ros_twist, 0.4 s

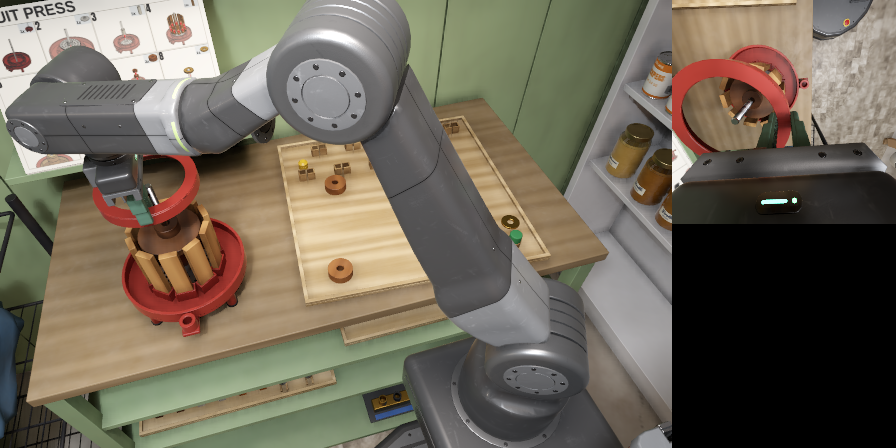R 415 476 298, 0 0 -100, -100 2 0, 18. Base. Camera -163 300 833, 64 -14 -75, -27 -96 -5

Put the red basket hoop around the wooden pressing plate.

twist: {linear: {x: 0.001, y: 0.000, z: -0.173}, angular: {x: 0.00, y: 0.00, z: 0.00}}
gripper: {position: 0.000}
cmd_vel: {linear: {x: 0.000, y: 0.000}, angular: {z: 0.000}}
